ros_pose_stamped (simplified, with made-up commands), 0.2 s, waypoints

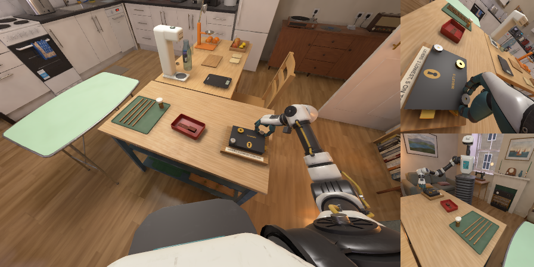R 488 -426 839, 0 -1 -100, 77 64 -1, 32, tips 15 23 124, 24 70 125, 6 70 125, -10 41 66, -21 39 59. Base. Head -9 50. Camera 89 -17 1424, 60 -9 -79, -15 -99 0
pose: {position: {x: 0.4875, y: -0.4264, z: 0.8390}, orientation: {x: 0.425, y: 0.905, z: -0.006, w: 0.001}}
gripper: {position: 0.0323}
thumb: {thumb_x: 0.0152, thumb_y: 0.0228, thumb_z: 0.1239}
index: {index_x: 0.0241, index_y: 0.0701, index_z: 0.1252}
middle: {middle_x: 0.0062, middle_y: 0.0701, middle_z: 0.1249}
ring: {ring_x: -0.0097, ring_y: 0.0405, ring_z: 0.0659}
little: {little_x: -0.0212, little_y: 0.0392, little_z: 0.0594}
base: {forward: 0.0000, left: 0.0000, turn_left: 0.000}
head: {pan: -0.151, tilt: 0.872}

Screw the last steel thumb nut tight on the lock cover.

pose: {position: {x: 0.4885, y: -0.4269, z: 0.8388}, orientation: {x: 0.208, y: 0.978, z: -0.002, w: -0.002}}
gripper: {position: 0.0245}
thumb: {thumb_x: 0.0152, thumb_y: 0.0268, thumb_z: 0.1239}
index: {index_x: 0.0241, index_y: 0.0651, index_z: 0.1252}
middle: {middle_x: 0.0061, middle_y: 0.0661, middle_z: 0.1249}
little: {little_x: -0.0209, little_y: 0.0391, little_z: 0.0594}
base: {forward: 0.0000, left: -0.0001, turn_left: 0.000}
